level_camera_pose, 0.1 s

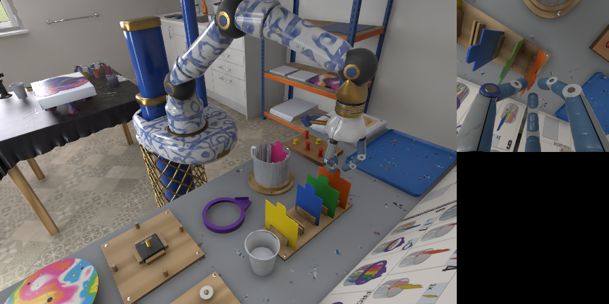R 251 436 548, 0 100 0, 80 0 59, 19, tips 0 -18 146, 15 9 147, -15 9 146. Camera 570, -4 56 82, 100 7 0
R563609387500600500580500559019t500500500i500500500m500500500

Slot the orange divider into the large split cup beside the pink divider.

R563611387500600500580500559011t500504500i495497499m504498500
